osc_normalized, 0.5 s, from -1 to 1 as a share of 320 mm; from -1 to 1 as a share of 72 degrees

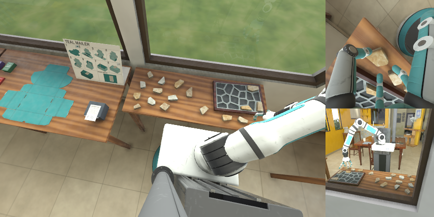R 355 -429 47, 0 0 -100, 18 98 0, 70, tips 0 -43 146, 112 -37 129, 25 34 147, -25 35 146, -113 -36 129. Base. Camera -1 194 895, 38 7 -92, 17 -98 0

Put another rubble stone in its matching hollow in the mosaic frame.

[0.001, 0.002, -0.053, 0.001, 0.001, -0.004, 0.24, 0.000, 0.016, 0.000, 0.000, 0.000, 0.000, -0.010, -0.010, 0.000, 0.006, -0.009, 0.000, 0.000, 0.000, 0.000, 0.000, 0.000, 0.000]
